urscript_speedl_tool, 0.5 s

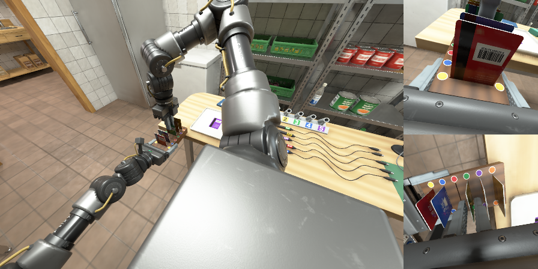R -144 411 461, 0 100 0, 44 0 90, 14. L -166 484 419, 42 25 87, 90 0 -44, 88. Camera 500, 0 71 70, 100 0 0

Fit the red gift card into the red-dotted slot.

speedl(in_tool([0.000, -0.009, -0.069, 0.00, 0.00, 0.00]), a=5) # right
rq_move(223) # right
speedl(in_tool([0.000, 0.000, 0.000, 0.00, 0.00, 0.00]), a=5) # left
rq_move(74) # left
